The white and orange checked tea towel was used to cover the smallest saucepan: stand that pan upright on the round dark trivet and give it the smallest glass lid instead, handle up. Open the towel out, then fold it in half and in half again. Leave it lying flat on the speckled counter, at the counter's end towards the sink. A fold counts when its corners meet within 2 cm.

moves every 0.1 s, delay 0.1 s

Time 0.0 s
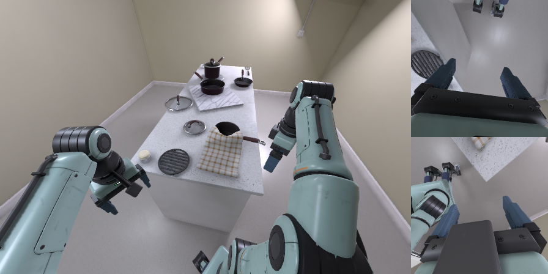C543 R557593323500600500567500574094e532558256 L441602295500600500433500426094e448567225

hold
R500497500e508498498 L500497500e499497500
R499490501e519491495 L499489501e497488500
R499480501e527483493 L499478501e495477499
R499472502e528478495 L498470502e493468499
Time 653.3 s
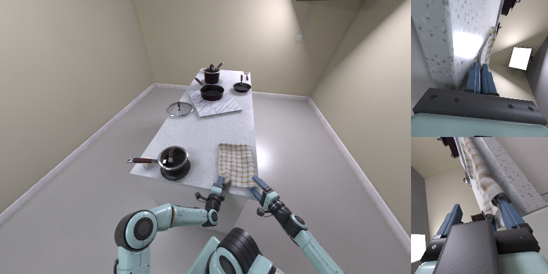C543 R559664338459524588505597476080e585621218 L520674351532521592508402520007e448612276

R490500500501494500500e504492509
R493500500501496500500e504494507
Re502497503
R499500500
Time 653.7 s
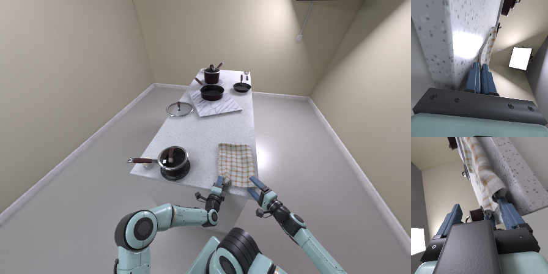C543 R556664338454523586506597477080e587619220 L520674351532521592508402520007e448612276

hold
hold
hold
hold
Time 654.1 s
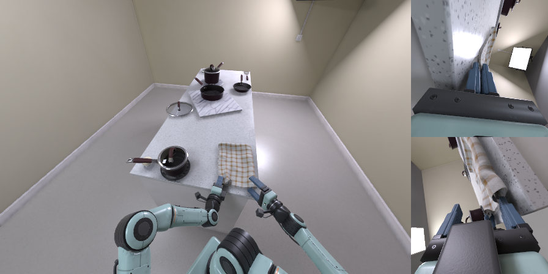C543 R556664338454523586506597478080e587619220 L520674351532521592508402520007e448612276

R503501502500501500500
R505501504500502500500
R506501506500503500500e502502502
R506501507500503500500e502501504
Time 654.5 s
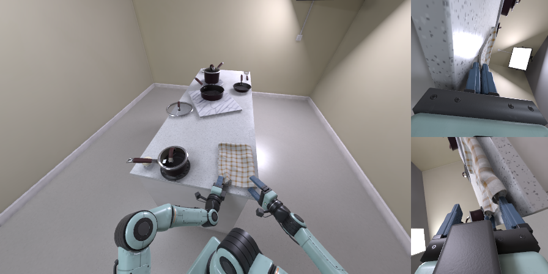C543 R557664339456523587506597477080e587620220 L520674352532521592508402520007e448612276

R505501508500503500500e503502505
R504501509500503500500
R504501509
R504501509500502500500
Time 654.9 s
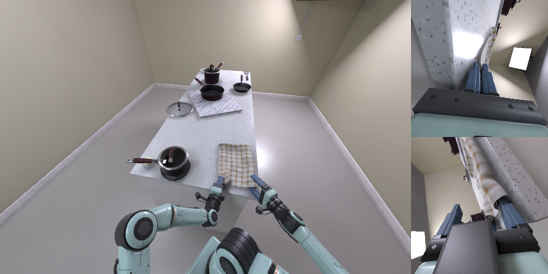C543 R559664342458523588505597477080e588621222 L520674351532521592508402520007e448612276

R504501508
R502501507500502500483
R501504504499501499500
R500508501498500498472
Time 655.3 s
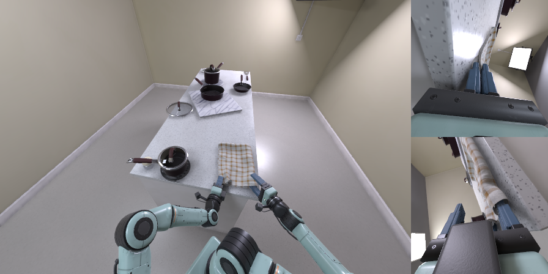C543 R560665344460523589505597477063e590623223 L520674352532521592508402520007e448612276

R500511498497500497500
R500513497497500497478
R500514497497500497500
R501514497497499497482
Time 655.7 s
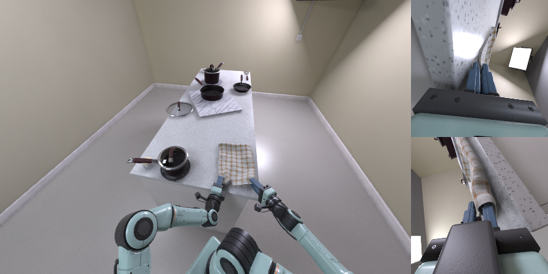C543 R560669343461527588508596474018e590622224 L520674352532521592508402520007e448612276

R501513497497499497500
R501512497
R501508498498500498500
hold
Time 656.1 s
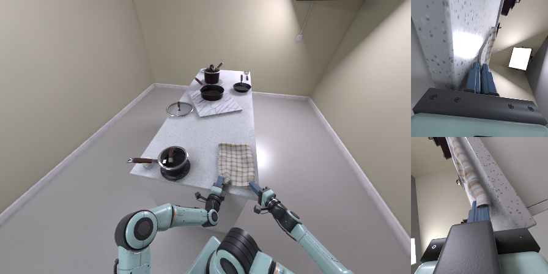C543 R560673342461530587511595471003e590622225 L520674352532521592508402520007e448612276

hold
hold
hold
R500500500499501503500
R501500500497502506500
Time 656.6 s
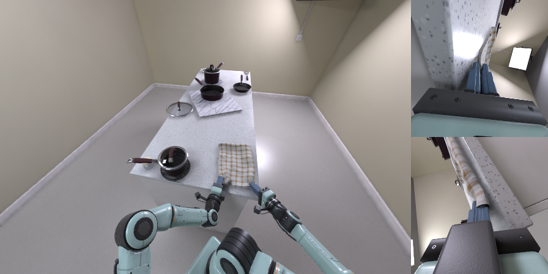C543 R560673342461531587511595470003e590621225 L520674352532521592508402520007e448612276

R502500500495504511500
R503499500492506515500
R503499500491507518500
R503499500490507519500
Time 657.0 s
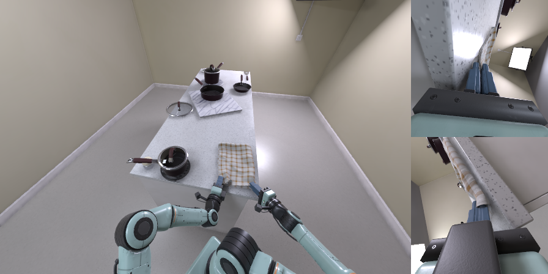C543 R561673342461532587494593463003e590619226 L520674352532521592508402520007e448612276

R504499501491507519500
R504499501491507519500
R504499501491507519500
R504500500490507520500
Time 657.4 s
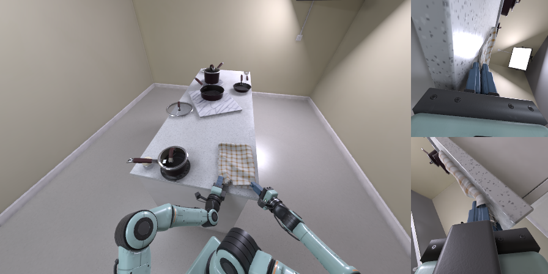C543 R562672342461532586471585455003e590615228 L520674352532521592508402520007e448612277

R504500500490508520500
R504500500490508519500
R504500501490508519500
R504501501491507519500
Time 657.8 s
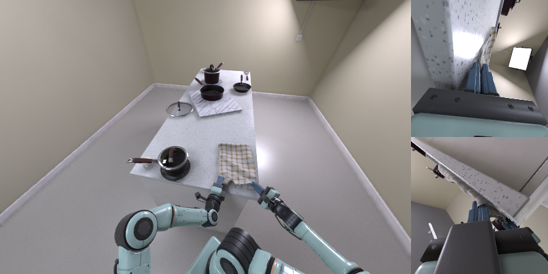C543 R563672342462533586448570450003e589610230 L520674352532521592508402520007e448612276

R504501501491507519500
R504501500491507518500
R504501500492506515500
R503501500494505512500
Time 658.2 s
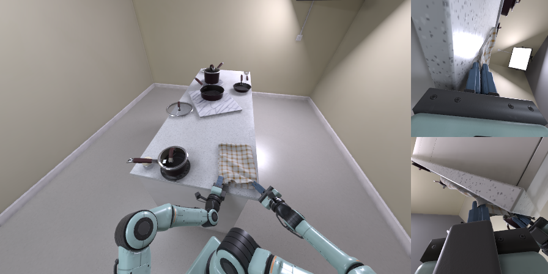C543 R565672342461533586433554449003e589608233 L520674352532521592508402520007e448612276

R502501500496503507500
hold
hold
hold
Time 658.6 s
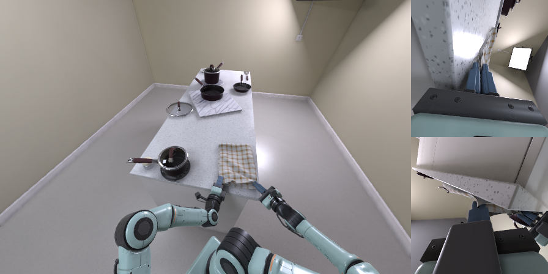C543 R565672342462534586427546449003e589605234 L520674352532521592508402520007e448612276

R497500499500499499500 L497503500
R495500498501499498500 L495503501
R492500497501499497500 L492503501
R492500497502499496500 L491503502
R491500497502498496500 L490503502
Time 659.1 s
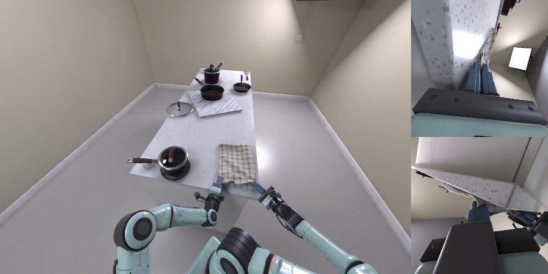C543 R564672342461534586428548449003e589606233 L519674352532521592508402520007e447612276

R491500497502498496500 L490503502
R491500497501498496500 L490503502
R493500497501499496500 L491503501
R495499498
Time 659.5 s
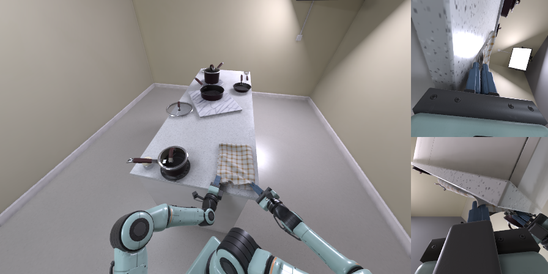C543 R561672341462534586432552449003e588608230 L516674352533521592508402520007e445612276

hold
R499500500
hold
hold
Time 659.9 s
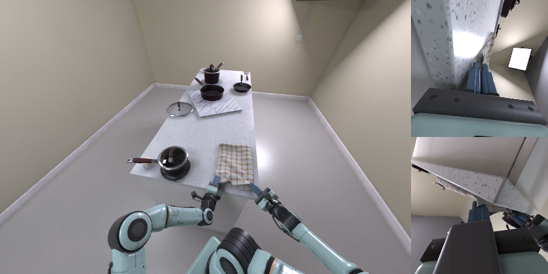C543 R560672340462534586433554449003e588609229 L515674352533521592508402520007e444612275

hold
R502499502500499500510
R503498503500500500515
R504497504
R504498503500500500500
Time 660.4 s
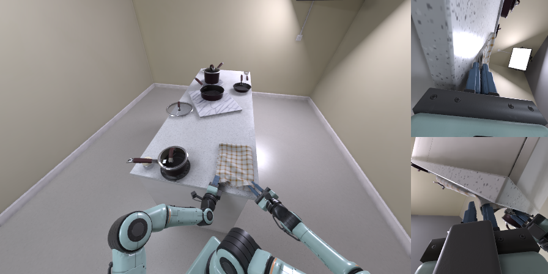C543 R560672341461534586433554449018e588608230 L515674352533521592508402520007e445612275

R504498502
hold
R501499497498500501500
R501498492497501501500
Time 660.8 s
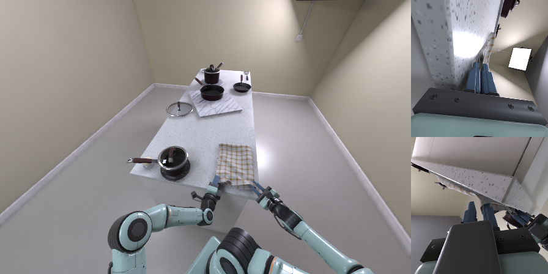C543 R561671341461534586434554448018e588606231 L515674352533521592508402520007e445612275

R502497487495502501500
R502495485494502501500
R502492487491501502500
R501489491488501502500
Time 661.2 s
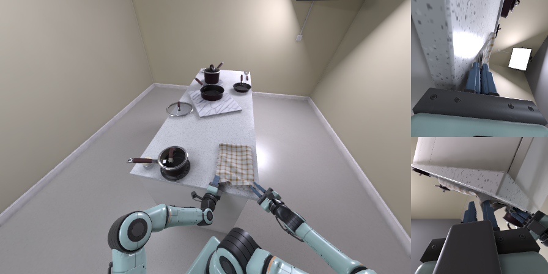C543 R562670337462538584432550447018e582596232 L515674352532521592508402520007e444612275

R500483496483500504500
R499480499481500504500
R499482501482500504500
R498487502486500504500
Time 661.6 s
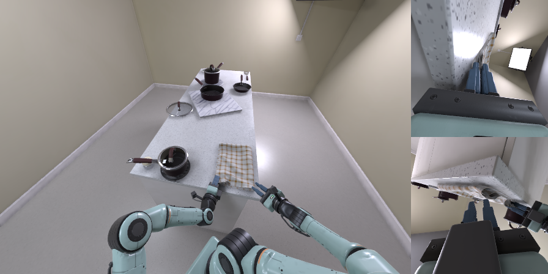C543 R562664335461552576430536439018e568575246 L515674352532521592508402520007e445612275

R499493501492500503500
hold
R500499500
R499499500500500500500
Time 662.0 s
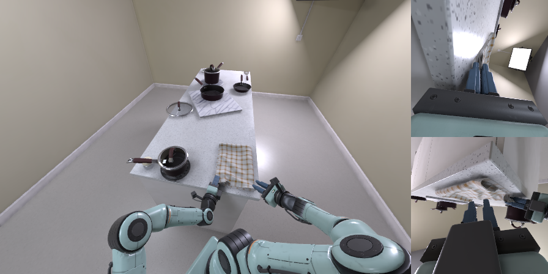C543 R561662335459558570429528435018e563570252 L515674352532521592508402520007e445612275

hold
R500500500
R500501501500500499503
R501501503498499498500
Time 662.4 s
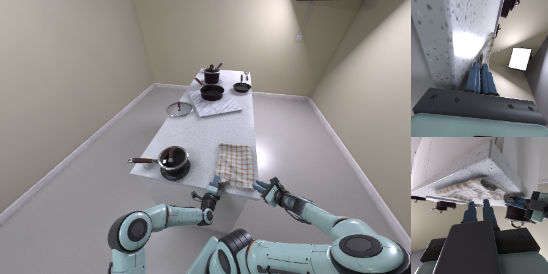C543 R561661335459558570429528435018e563570252 L515674352532521592508402520007e445612275

R501501506496498495507
R503501511492497491500
R503501516489495487506
R504501519486494485500
